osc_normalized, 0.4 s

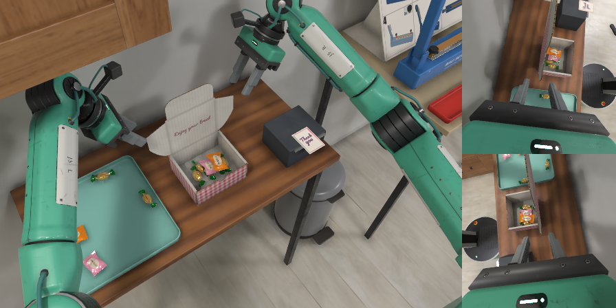R 756 -145 990, -1 53 -85, 100 1 -1, 40. L 763 129 988, -1 -53 -85, -100 2 0, 42. Base. Camera 206 261 1651, 48 -33 -81, -56 -83 0

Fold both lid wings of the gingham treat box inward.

[0.012, 0.100, -0.194, 0.000, 0.000, 0.000, 0.26, -0.011, -0.105, -0.174, 0.000, 0.002, 0.014, 0.24, 0.000, 0.000, 0.000]
